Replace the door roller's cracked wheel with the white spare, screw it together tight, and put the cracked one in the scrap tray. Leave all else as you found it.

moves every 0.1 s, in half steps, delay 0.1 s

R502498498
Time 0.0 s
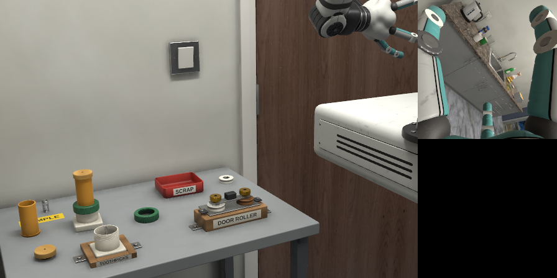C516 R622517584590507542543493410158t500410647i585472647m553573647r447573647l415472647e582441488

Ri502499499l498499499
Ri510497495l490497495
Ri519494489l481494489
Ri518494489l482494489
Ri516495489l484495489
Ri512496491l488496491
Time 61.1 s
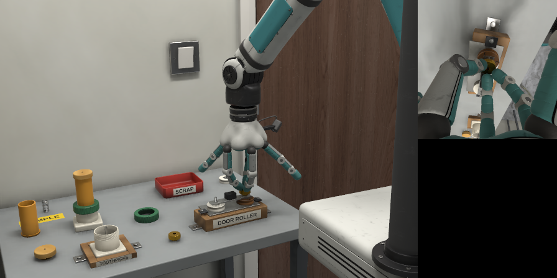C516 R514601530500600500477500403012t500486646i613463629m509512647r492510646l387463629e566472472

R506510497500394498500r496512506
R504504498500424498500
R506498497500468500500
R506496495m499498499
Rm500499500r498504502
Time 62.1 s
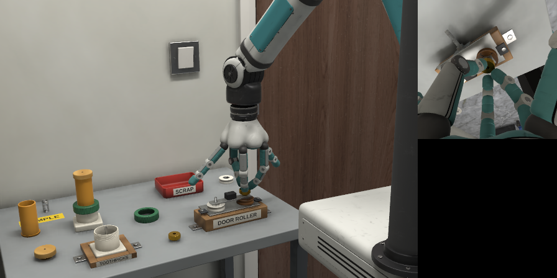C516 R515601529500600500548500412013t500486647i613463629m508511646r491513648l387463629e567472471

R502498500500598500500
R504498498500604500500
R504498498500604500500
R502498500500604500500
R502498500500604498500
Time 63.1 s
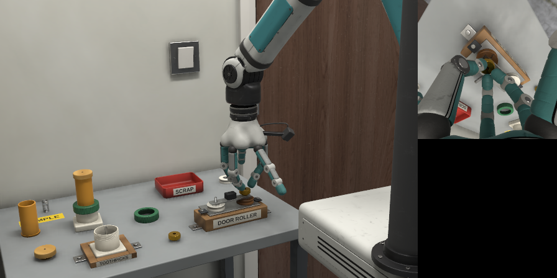C516 R515601529500600500402500479012t500486647i613463629m508511646r492511647l387463629e566472471

R502500498502604500500
R502498498500604500500
R504498500500604502500
R504498500500604502500
R502498500500604500500
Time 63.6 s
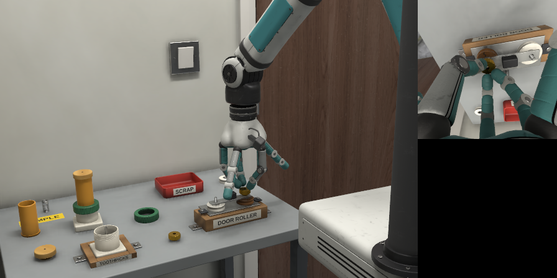C516 R515600529500600500429500570012t500486647i613463629m508511646r492511647l387463629e567472471

R502498500500602500500
R502498498500602500500
R504498498500604500500
R502498500500604500500
R502498500500604500500
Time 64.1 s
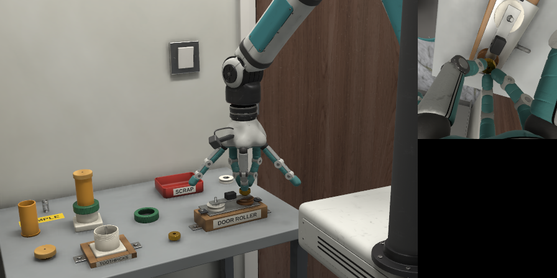C516 R515600529500600500520500598012t500486647i613463629m508511646r492511647l387463629e566472471

R502498500500604500500
R504498498502604500500
R504498498502604500500
R502498498500602502500
R502498500500602502500
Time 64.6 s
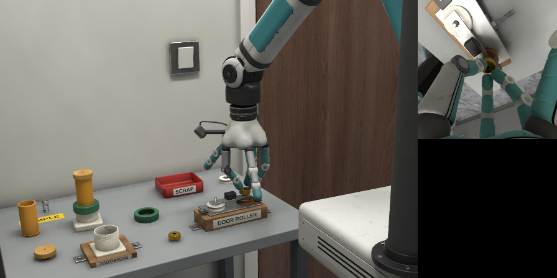C516 R515600529501600500593499536012t500486647i613463629m508511646r492511647l387463629e566472471

R502498500500604500500
R502498500500604500500
R502502498500588500500
R504508498500546500500
R504510500500496500500
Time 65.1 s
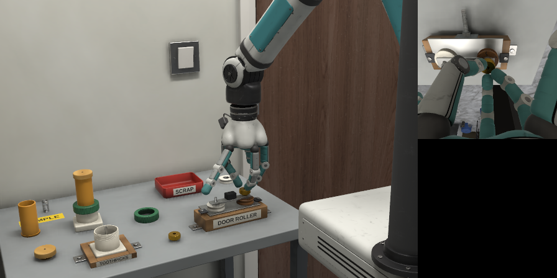C516 R514601529500600500584500446012t500486647i613463629m508511646r492511647l387463629e566472471

R502508500500444500500
R502508500500408500500
R502508498500396500500
R502508498500394500500
R504508498500394500500
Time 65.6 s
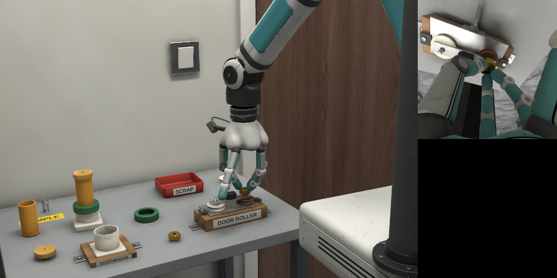C516 R515601529500600500600500495012t500486647i613463629m508512646r491511647l387463629e566472472

R504508500500394500500t500499500
R502508500500392500500
R502508498500392500500m501499501
R502508498498394500500
R502508498498394500500
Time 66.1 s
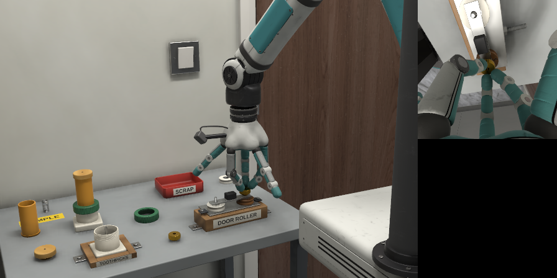C516 R515601529500600501559499581012t500486646i613463629m507511646r491511646l387463629e566472471

R504508498500394500500
R504508496500394500500m503500500r502501500
R504508498498394500500
R504508498498394500500
R504508498498394500500m502500501
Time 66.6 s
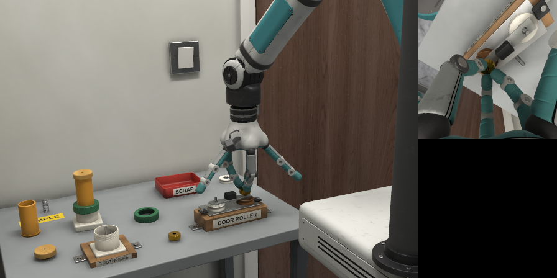C516 R514601530500600501464499593012t500486646i613463629m508511646r492511646l387463629e566472471

R504508498500394500500m502500501
R504508498500394498500
R504508498500394498500
R504508498498394500500
R504508498498394500500t500500501r501501501
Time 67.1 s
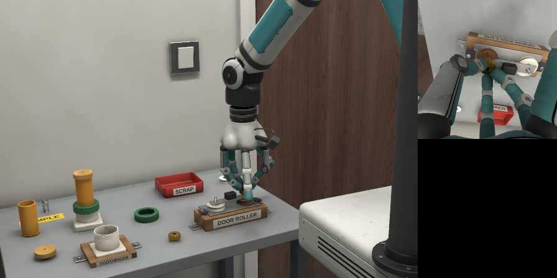C516 R514601530500600500402500521012t500486646i613463629m508511646r492511646l387463629e566472471

R504508498500392500500
R504508498500392500500
R504508498500394498500m501500501
R504508498500394498500
R504510498500394500500
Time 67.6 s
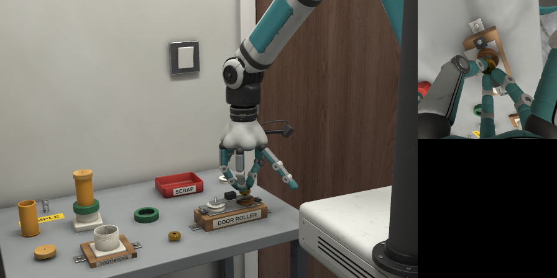C516 R514601529500600500429500429012t500486647i613463629m509511647r492511647l387463629e566472471

R506510497500394500500
R506510499500394500500m501501501
R504510500500394500500t500499500
R504508500500398500500
R504502500500434500500
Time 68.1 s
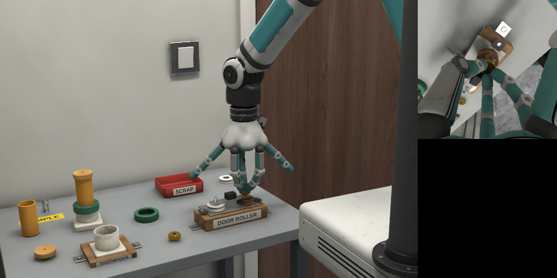C516 R514601529500600500520500402012t500486647i613463629m508511647r492511647l387463629e566472471

R504494500500474500500
R504494500
Rm500500499r500500499
Rm499500499r499499499
hold
R502498498500504500500r499500500
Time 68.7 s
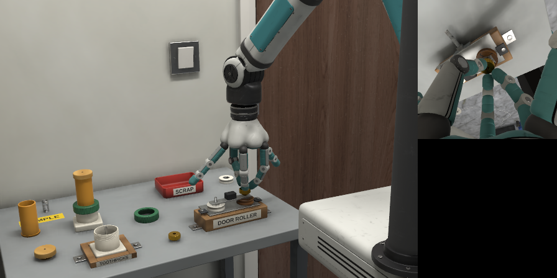C516 R515600529500600500548500412012t500486647i613463629m509511647r493511646l387463629e567472471

R502498500500540500500
R502498500500580500500
R502498500500600500500
R502498498500604500500
R502498498500604500500
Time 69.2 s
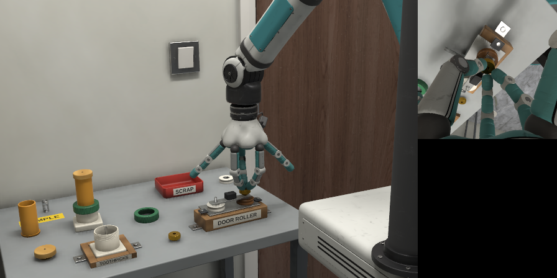C516 R515600529500600500500500400012t500486647i613463629m508512647r492511646l387463629e567472471

R504498500500604500500
R504498500500604500500
R502498498500604500500
R502498498500602500500
R502498500500602500500
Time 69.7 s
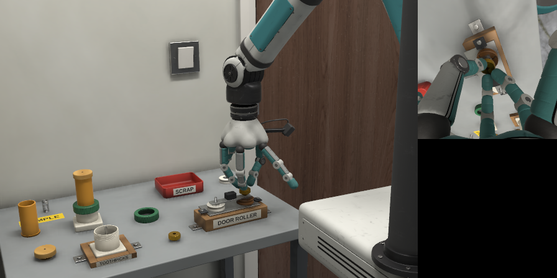C516 R515600529500600500416500446012t500486647i613463629m508512647r492511646l387463629e567472471

R502500500500604500500
R502500500500604500500
R502498500500604500500
R504498498500604500500
R504498498500604500500
